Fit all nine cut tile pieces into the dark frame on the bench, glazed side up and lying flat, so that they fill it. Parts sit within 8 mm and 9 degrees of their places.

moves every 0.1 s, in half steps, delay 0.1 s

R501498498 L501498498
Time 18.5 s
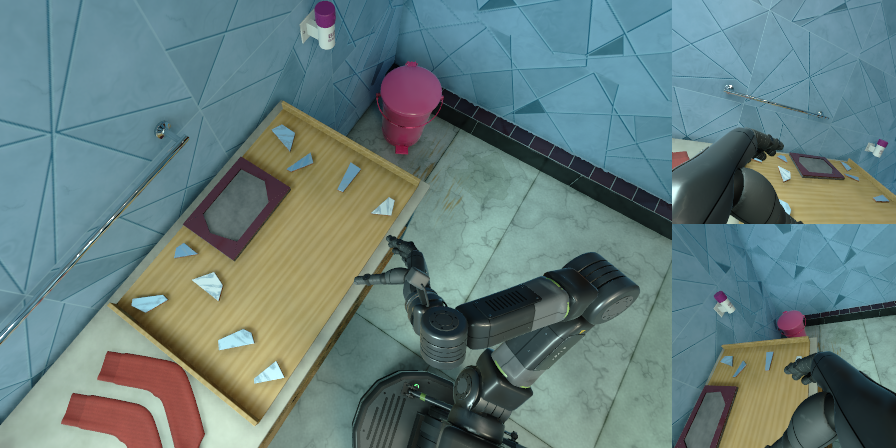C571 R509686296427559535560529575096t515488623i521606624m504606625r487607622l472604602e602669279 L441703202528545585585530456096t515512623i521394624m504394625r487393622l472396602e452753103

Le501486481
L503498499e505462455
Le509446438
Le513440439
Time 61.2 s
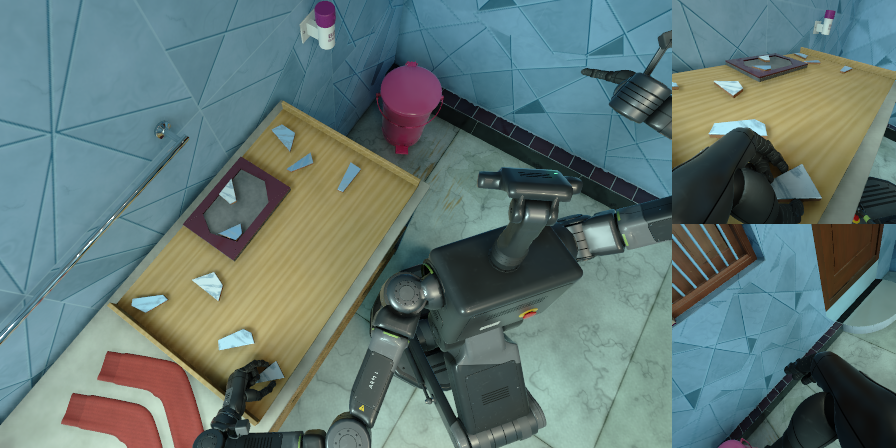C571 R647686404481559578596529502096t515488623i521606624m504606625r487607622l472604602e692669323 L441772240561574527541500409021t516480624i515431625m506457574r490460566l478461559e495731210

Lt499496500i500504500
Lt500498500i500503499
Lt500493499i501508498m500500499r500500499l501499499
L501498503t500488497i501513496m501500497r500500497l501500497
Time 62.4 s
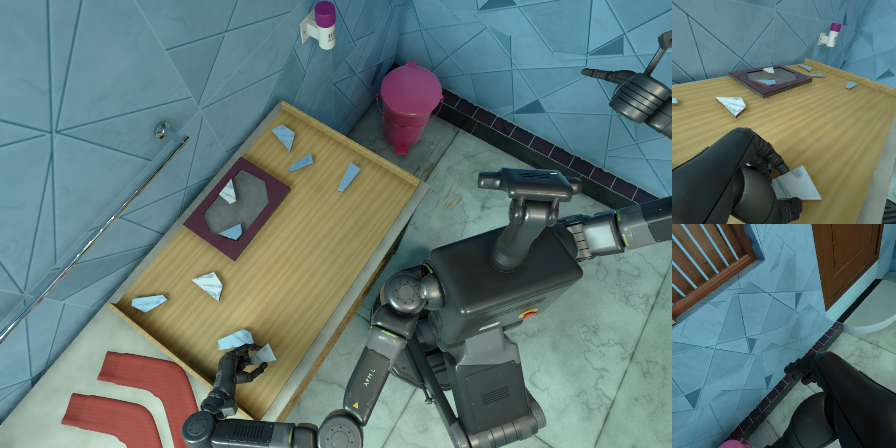C571 R647686404481559578596529502096t515488623i521606624m504606625r487607622l472604602e692669323 L435763257564570532544501410017t515477624i515434625m507456567r490460559l479460553e487729214

L457486611507492493500t501487497i502513497m500500497e452522530
L457486611506492495500t501485496i502514496m500499498r500499499l500499499e453532533
L456490609505492496500l500499499
L457490611504490498500m500499499r499499499
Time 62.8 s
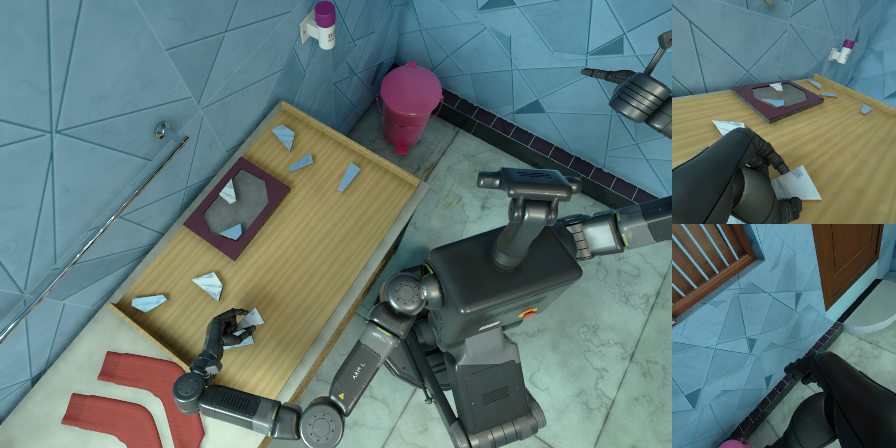C571 R647686404481559578596529502096t515488623i521606624m504606625r487607622l472604602e692669323 L427760277565565538549503413017t515477624i515434625m507456564r490459557l479460552e480732219

L459492612504490498500r499499499l500499499
L459494612504490501500
L458496610502492504500
L458496610501492506500r500498499
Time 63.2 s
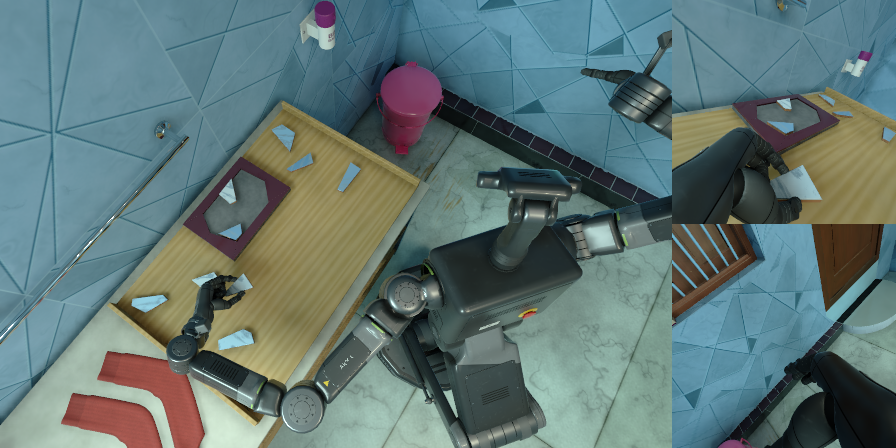C571 R647686404481559578596529502096t515488623i521606624m504606625r487607622l472604602e692669323 L417759302563563545555505416017t515477624i515434625m507455563r490458556l478458551e467733230

L458496610498490506500
L458498614497490508500
L460500611496490509500
L459500612496490512500
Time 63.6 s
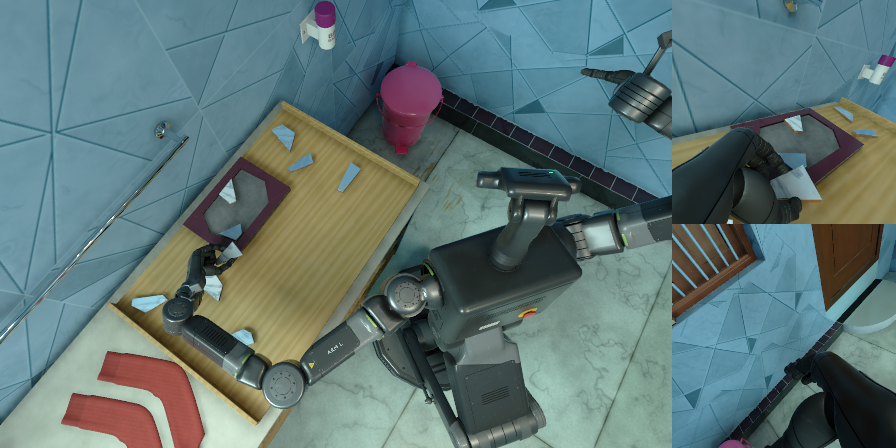C571 R647686404481559578596529502096t515488623i521606624m504606625r487607622l472604602e692669323 L408759325558566547559506419017t515477624i515434625m507455563r490457556l478458551e457730243

L459502612495490511500
L458506610494490513500
L463508599494490513500
L470510586495492511500
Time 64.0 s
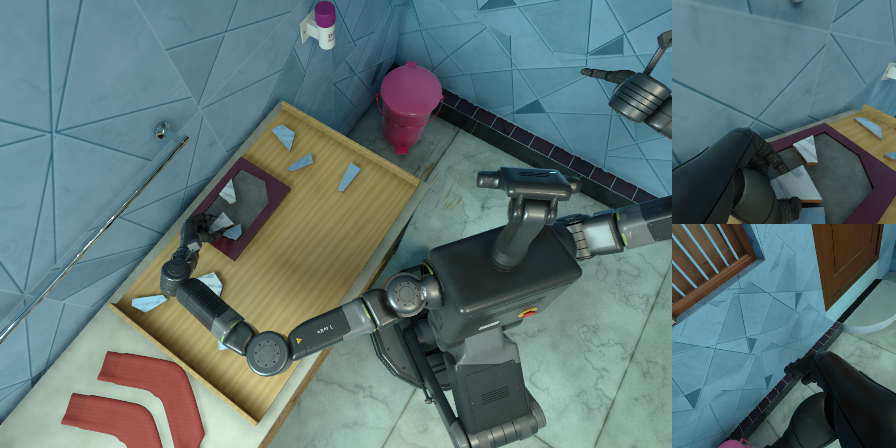C571 R646686404481559578596529502096t515488623i521606624m504606625r487607622l472604602e692669323 L399760347550572548563508423017t515477624i515434625m507455563r490457556l478458551e449727259

L478514563496494509500
L484516540497494505500
L492508519
L498502506499498502500t502490499i502509498
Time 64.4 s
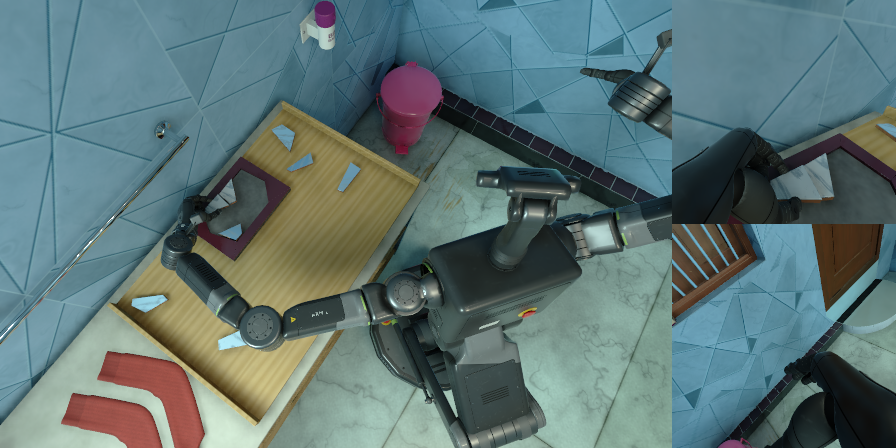C571 R646686405481559578596529502096t515488623i521606624m504606625r487607622l472604602e692669323 L394763359545575548566509425017t515477624i515434625m507455563r490457556l478458551e447726268

Lt501494499i501506499
Lm500500501r500501501l500500501
hold
Lm500500502r500501502l501501502
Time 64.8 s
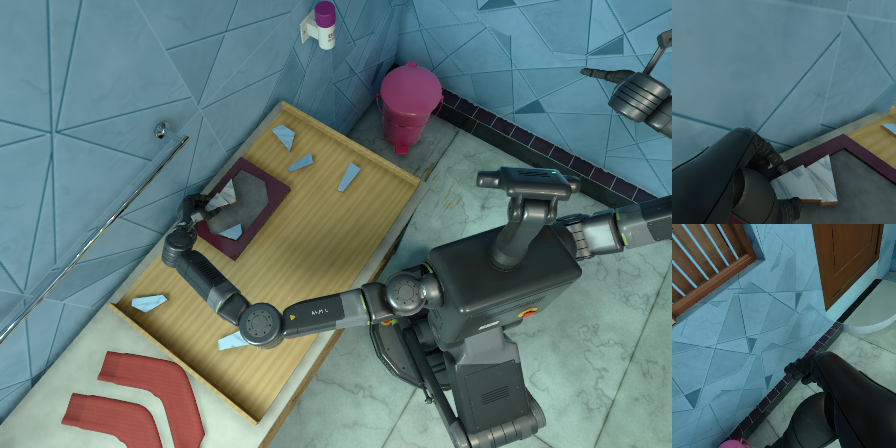C571 R646686404481559578596529502096t515488623i521606624m504606625r487607622l472604602e692669323 L394764360544576548566509426018t516477624i515433626m507455563r490457556l478458551e447726268

hold
L502496497
hold
hold
hold
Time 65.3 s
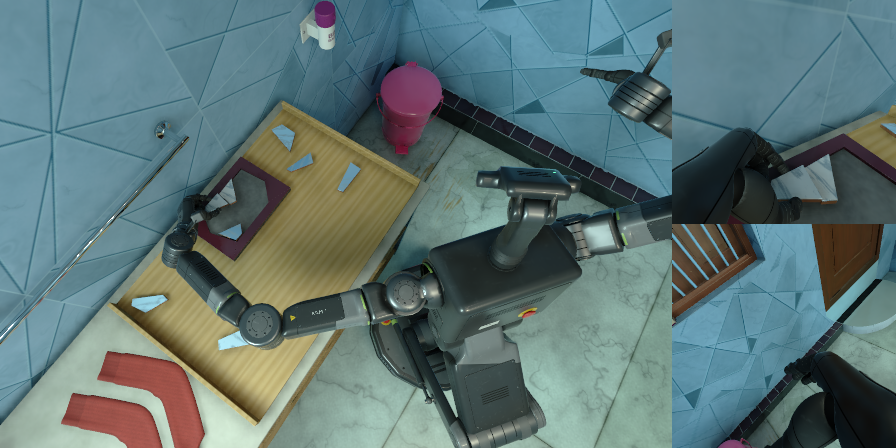C571 R646686405481559578596529502096t515488623i521606624m504606625r487607622l472604602e692669323 L394764359544576548566509426018t516477624i515433626m507455565r490458558l479459553e447726267

L502498501503500499500
L500500500505498496500
L498504499505498496500
L500504500
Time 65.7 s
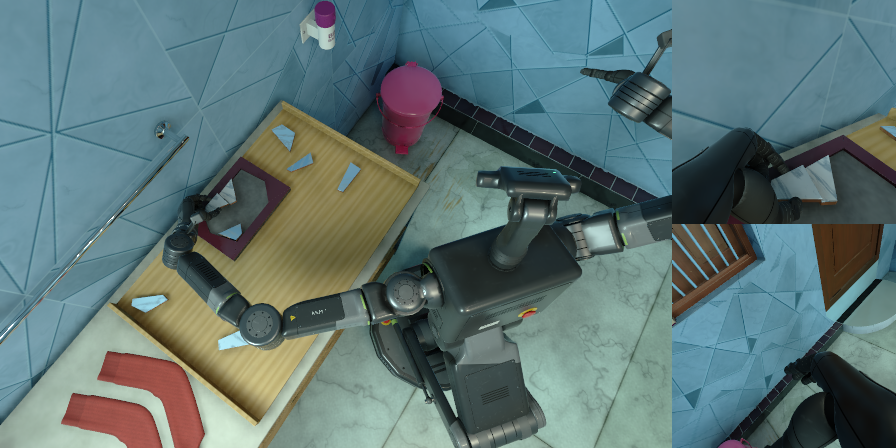C571 R646686405481559578596529502096t515488623i521606624m504606625r487607622l472604602e692669323 L394764359545574550567510426018t516477624i515433626m507455565r490458558l479459553e447727267

L503506502501500498500
L503508502
L503508502
L502506501
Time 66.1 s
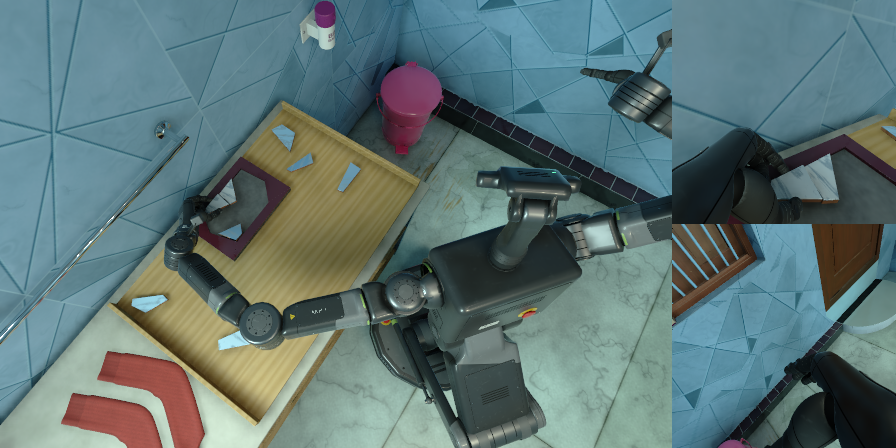C571 R646686405481559578596529502096t515488623i521606624m504606625r487607622l472604602e692669323 L394766360545573551567509426018t516477624i515433626m507455565r490458558l479459553e447727268

L502504501
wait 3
L502498501
hold
L503500502
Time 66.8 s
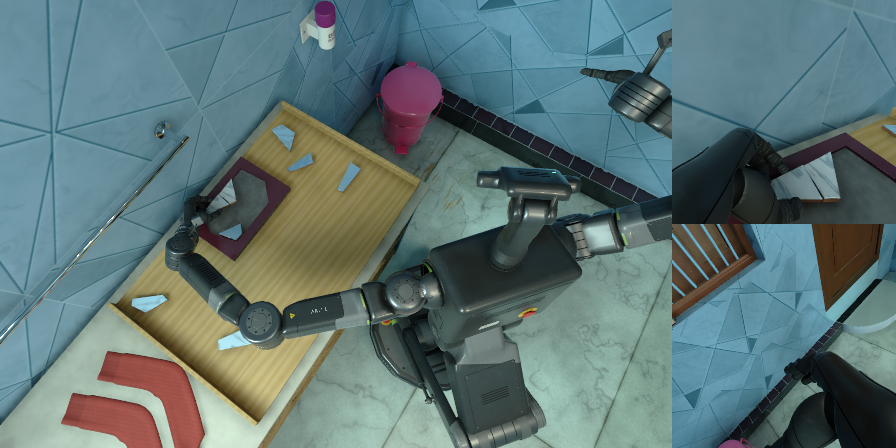C571 R646686404481559578596529502096t515488623i521606624m504606625r487607622l472604602e692669323 L394767360545573551567510427018t516478624i515433626m507455565r490458558l479459553e447727268

hold
L502500501t500493499i501507498
Lt500491499i501509498r500500499
Lt500490498i501510497m500500499r500499499l500499499
Lt501491498i501508498
L502500501499500502500t500497499i500503499r499500500l500500499
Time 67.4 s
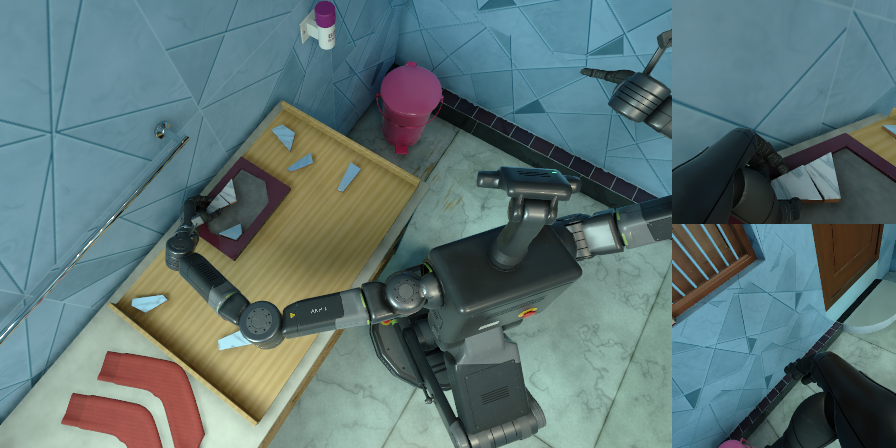C571 R646686404481559578596529502096t515488623i521606624m504606625r487607622l472604602e692669323 L394767360545573551567510426018t515477624i515434625m507455564r490457557l479459552e447727268

Lt500501500i500499500m500500501r500501501l500501501
Lt500501500i500498500m500500501
L503498499t501502500i500497500
L503492499t501502500i500496500
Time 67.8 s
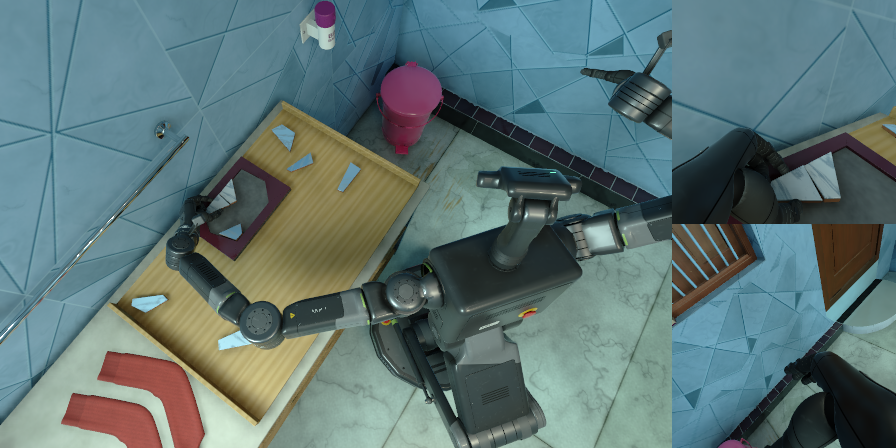C571 R647686404481559578596529502096t515488623i521606624m504606625r487607622l472604602e692669323 L394767360545574551567510426020t515479624i515433625m507455565r490458558l478459552e447727268

L501482498501498498500t500506500i500491500m500500501r500500501l501500501
L501470491502494497500t500510500i500486500m500501505r500500502l501502503
L503464478502486497500t500514500i500484500m500501507
L506470460503476495500t500514500i500485500m500501507r500500502l501502503
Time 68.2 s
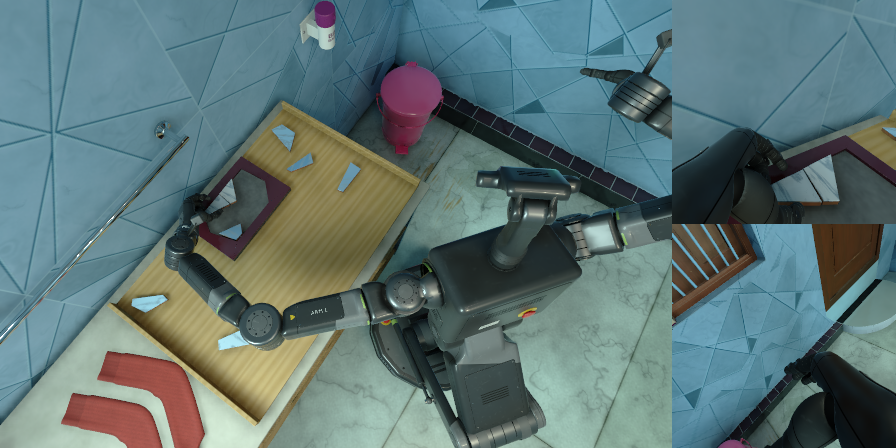C571 R646686405481559578596529501096t515488623i521606624m504606625r487607622l472604602e692669323 L394764359544573553569509428033t515487624i515421625m507456568r490458560l479460554e448727264

L506480449506466492500t500508500r500500502l500500502
L507488441508462491500m500500503l500500502
L507492441507462493500r500500502l500500502
L508496442507462493500r500500502e542494425
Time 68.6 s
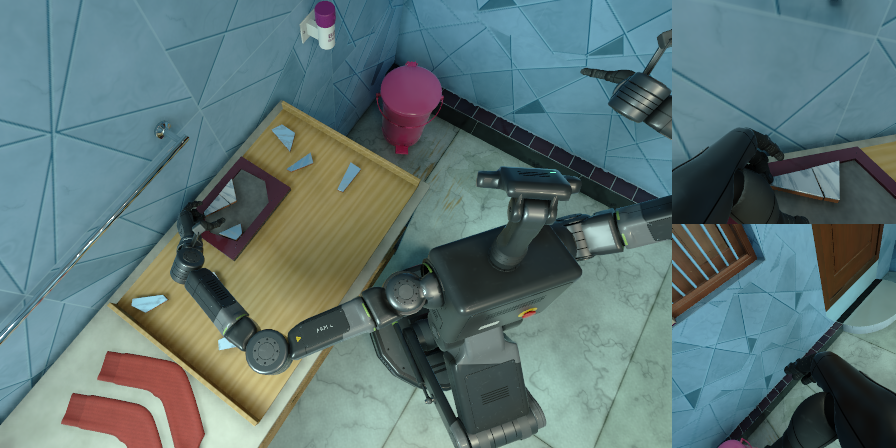C571 R647686404481559578596529502096t515488623i521606624m504606625r487607622l472604602e692669323 L394760350536569563583508444049t515497624i515410625m507457573r490458562l479461557e452727252

L508496442506460495500l500500502e542482432
L508498442505460493500r500500502e542464439
L509496445503462495500e537440453
L509500452502466497500r500501501e530436470
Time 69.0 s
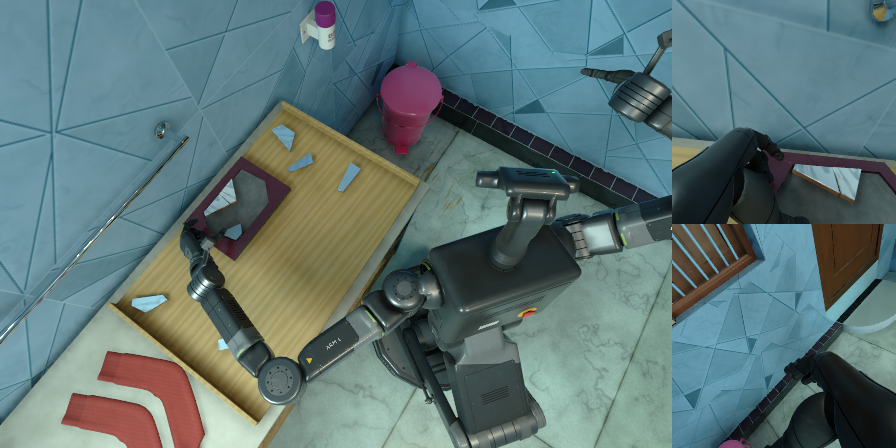C571 R647686404481559578596529502096t515488623i521606624m504606625r487607622l472604602e692669322 L395759337517564575596506473049t515497624i515409625m507457574r490458564l478462559e463720235

L508500464502472497500r500501501e524440483
L506500470502478497500e521460488
L507500469501476498500r500501501e524496475
L507500459499470497500e530538460
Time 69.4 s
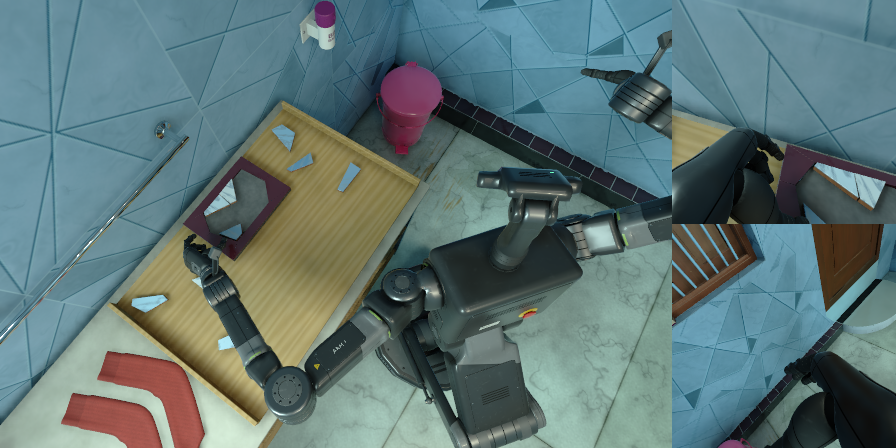C571 R647686404481559578596529501096t515488623i521606624m504606625r487607622l472604602e692669323 L396760329503563577600505491049t515497624i515409625m507457574r490459565l478461559e468712231

L506498453499462497500e534558455
L505500447498460496500e532556461
L508504447497460498500e528542471
L508504447495460497500e525530478
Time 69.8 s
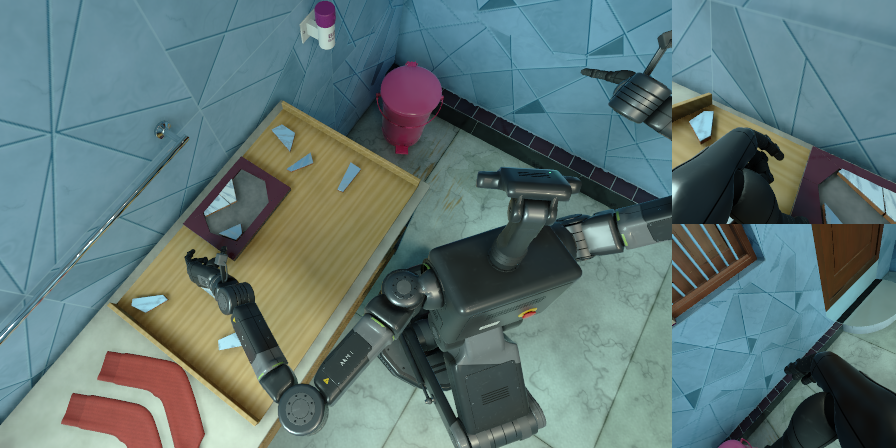C571 R647686404481559578596529502096t515488623i521606624m504606625r487607622l472604602e692669323 L396760320488564576599503513049t515497624i515409625m507457574r490460566l478461559e473720225

L506506449493460495500
L507508451492460494500
L506508453493462495500
L505512457493466495500
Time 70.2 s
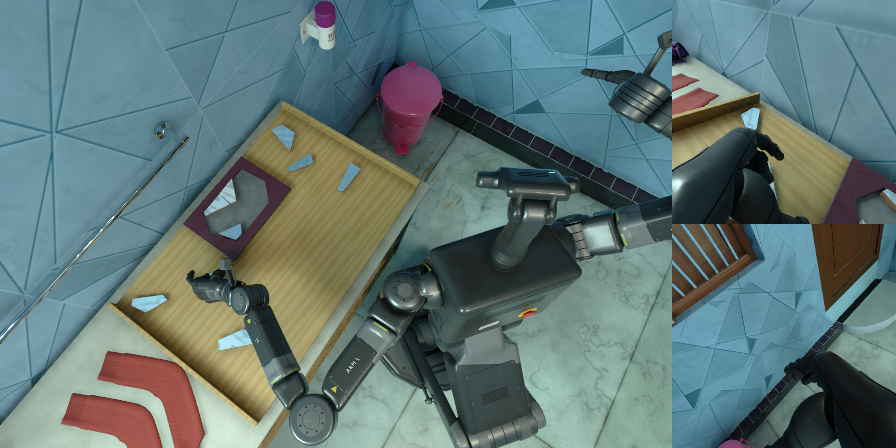C571 R647686404481559578596529502096t515488623i521606624m504606625r487607622l472604602e692669323 L397762308467567566590501544049t515497624i515409625m507457574r490460566l478461559e477725221

L503514463495472494500
L504516476496480495500
L503516485497486498500
hold
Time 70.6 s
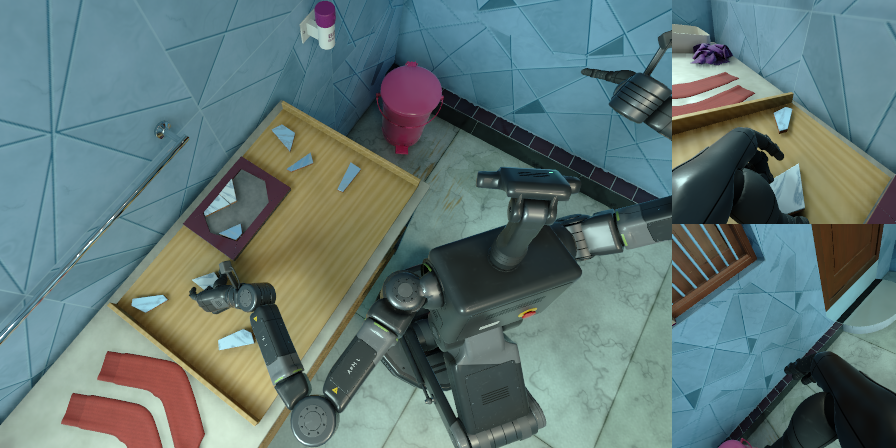C571 R647686404481559578596529502096t515488623i521606624m504606625r487607622l472604602e692669323 L397765300458570557580500559049t515497624i515409625m507457574r490460566l478461559e477726221

hold
L501498503
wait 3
L501514503t500496500i500506500
L502526504499500497500t500495500
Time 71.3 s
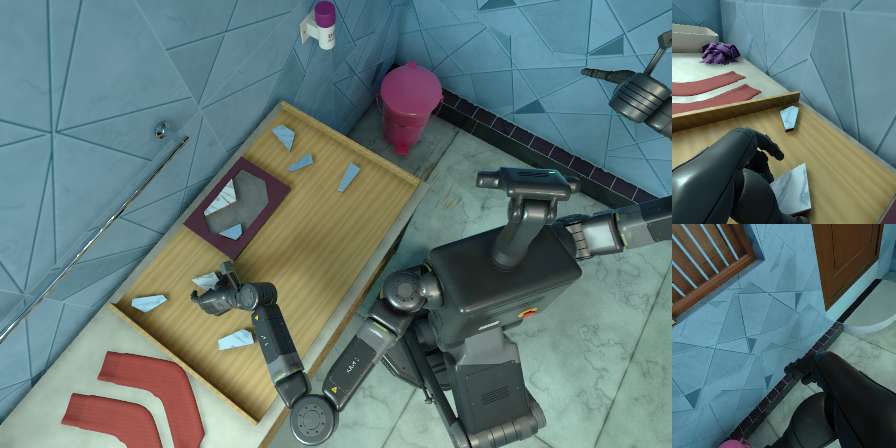C571 R647686404481559578596529502096t515488623i521606624m504606625r487607622l472604602e692669323 L397766300457571556579500561049t515497624i515410625m507457574r490460566l478461559e477726221

L502528504i500506500
L501518503t500495500i500506500
L499510502t500496500i500506500
L501504503t500496500i500505500
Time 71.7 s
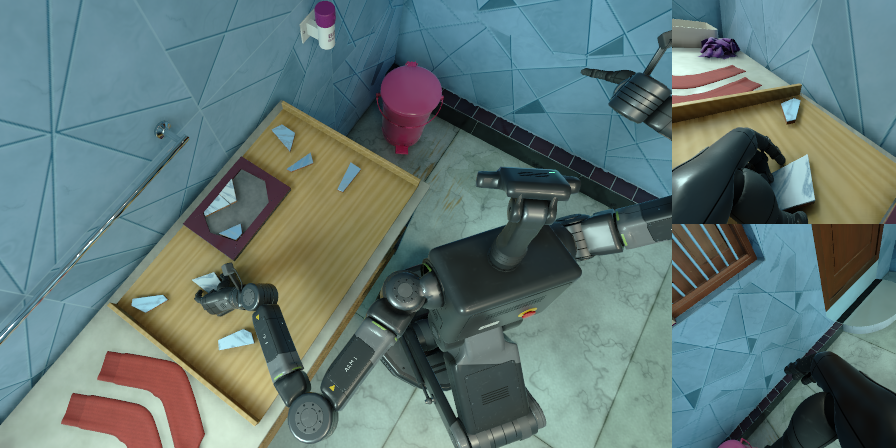C571 R647686404481559578596529502096t515488623i521606624m504606625r487607622l472604602e692669323 L397771300458571556579500561039t515491624i515418625m507457574r490460566l478461559e476726221

Lt500496500i500505500
Lt500496500i500505500
Lt499496500
Lt499496500i499499500
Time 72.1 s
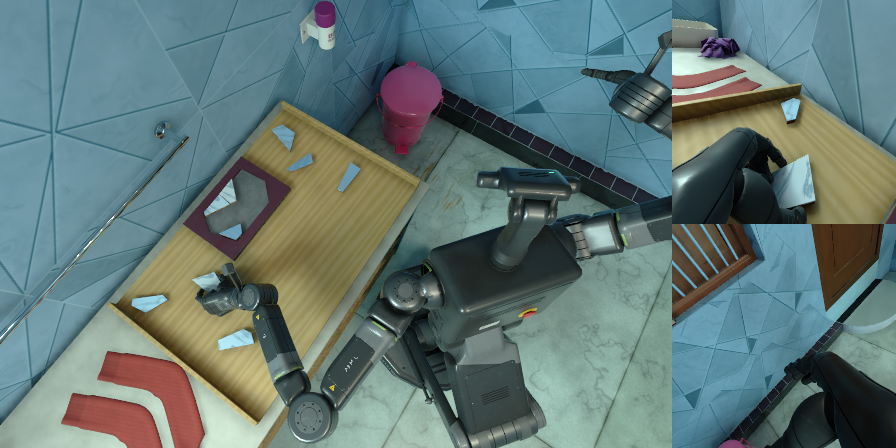C571 R647686404481559578596529502096t515488623i521606624m504606625r487607622l472604602e692669323 L397771300458571556579500561033t516487624i515423625m507457574r490460566l478461559e476726221

Lt499496500
Lt500496500i500505500
Lt500491499i501511499m500500497r500500497l501499498
L499500502t501487498i502516497
L501492503t500487498m500500497r500500497l501499497
L501480506500502500500t500485498i501516497m500500497r500500497l501500497
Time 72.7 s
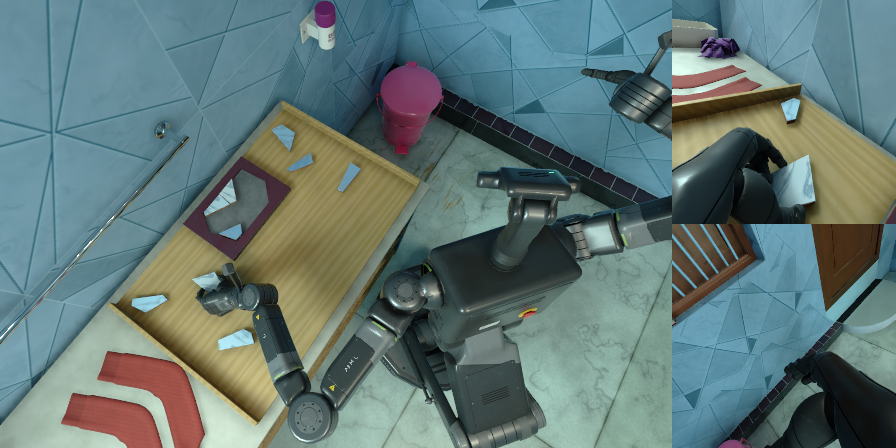C571 R647686404481559578596529502096t515488623i521606624m504606625r487607622l472604602e692669323 L397771300458571556579499561030t515485624i516425625m507456571r490460563l479460557e476726221

L509466518503504502500i501514498m500500497r500500497
L517456536505506503500t501484498m500500497r500500497l500500498
L529456564509512504500t502484498m500500497r500500497l500500498
L537462587512516504500
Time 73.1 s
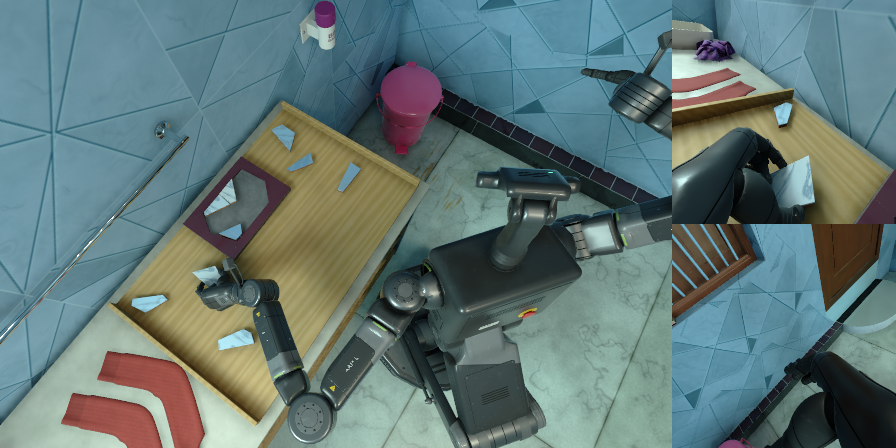C571 R647686404481559578596529502096t515488623i521606624m504606625r487607622l472604602e692669323 L400764307459569560582499557029t515485624i515425625m507456568r490460560l479460554e475726222

L544472598512518504500t502485498i502515497m500500497r500499497l500499498
L544480601509518501500
L545484604507520500500m500500497l500499498e454510546
L545488604504520498500e451508554
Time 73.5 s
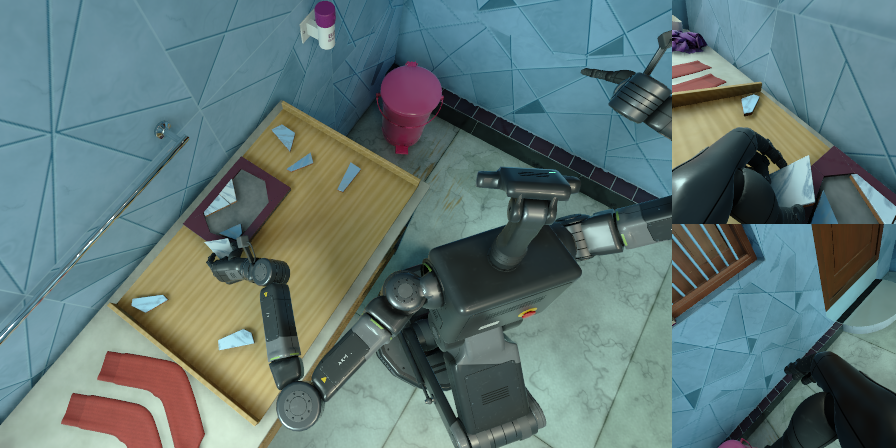C571 R647686404481559578596529502096t515488623i521606624m504606625r487607622l472604602e692669323 L408760325466564569588496547029t515485624i515425625m507456565r491459557l479460552e470727227

L545492604501520496500m500499498r499499499l500499499
L545496604497520493500
L545496604495520494500
L543500603490520493500m500499500r500498499
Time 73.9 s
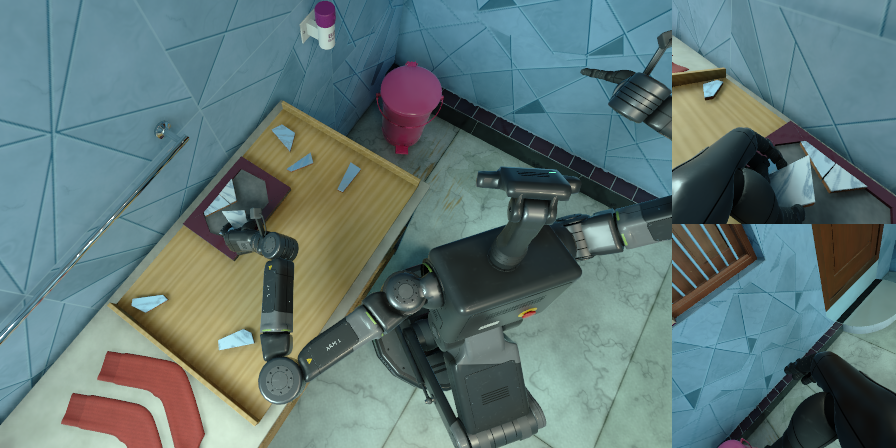C571 R647686404481559578596529502096t515488623i521606624m504606625r487607622l472604602e692669323 L419758348479566573594493533030t515485624i515425625m507455563r490459556l478459551e457727244

L540506593488518492500
L534510582490516493500
L525516556491512496500
L517516536494508498500
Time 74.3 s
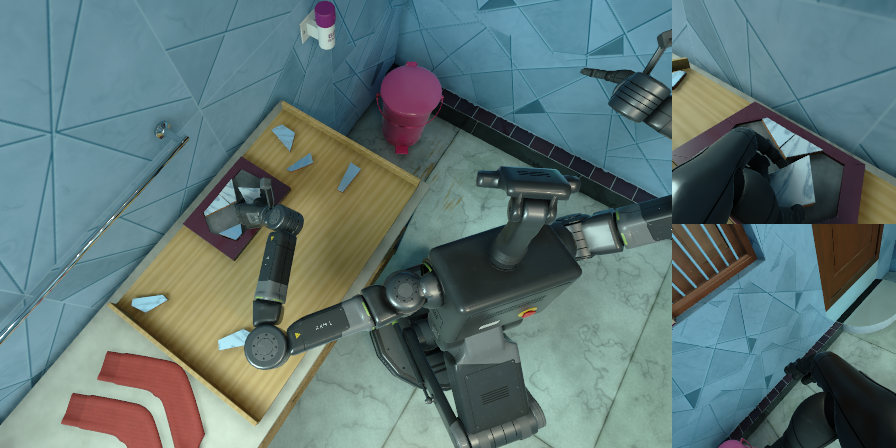C571 R647686405481559578596529502096t515488623i521606624m504606625r487607622l472604602e692669323 L426761365491572569597491523030t515485624i515425625m507455563r490457556l478458551e449726259

L509510516
hold
hold
hold
hold
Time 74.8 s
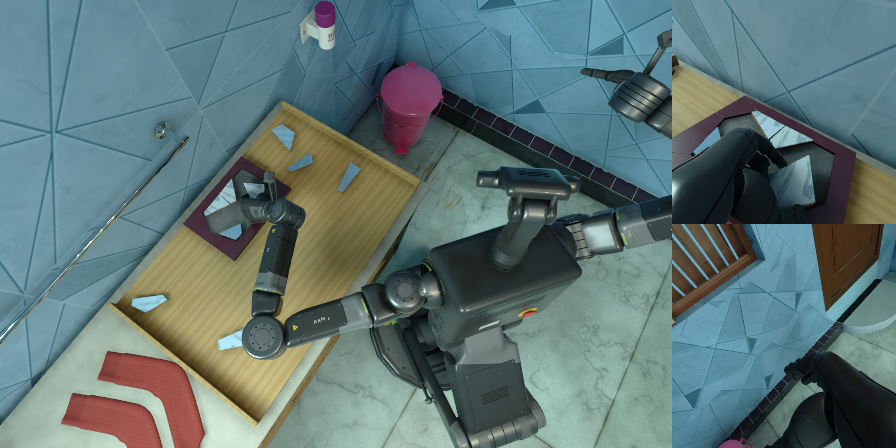C571 R647686405481559578596529502096t515488623i521606624m504606625r487607622l472604602e692669323 L427763367492572568597491522030t515485624i515425625m507455563r490457556l478458551e449726261

hold
hold
L501496498
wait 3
L502500501500498500500
L502504501501494503500
L503506499502492504500
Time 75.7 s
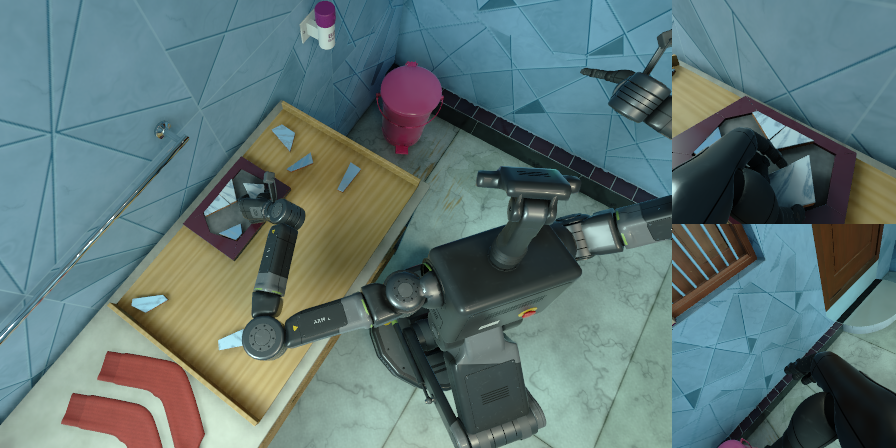C571 R647686404481559578596529502096t515488623i521606624m504606625r487607622l472604602e692669323 L427763367491572569597491523030t515485624i515425625m507455563r490457556l478458551e449727262

L501508498501496503500
L501508498
L500510500
L502508501t503485498i501515497
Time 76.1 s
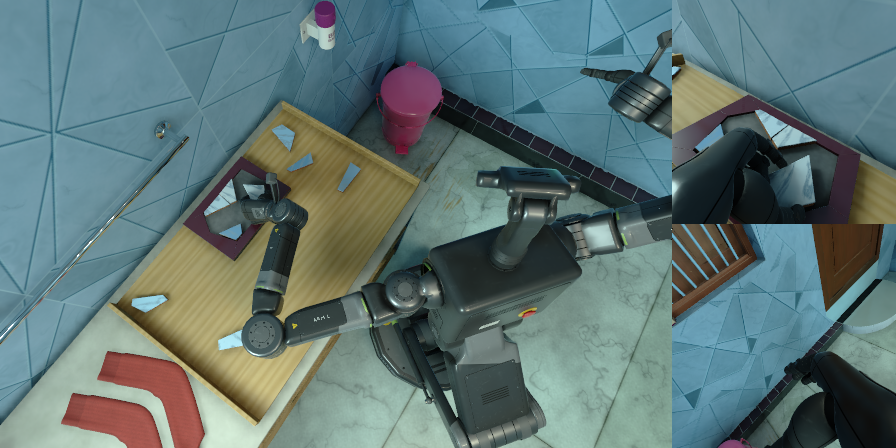C571 R647686405481559578596529502096t515488623i521606624m504606625r487607622l472604602e692669323 L427765366488572568596492525030t515485624i515425625m507455563r490457556l478458551e448727262

L502508501
hold
L501502498
hold
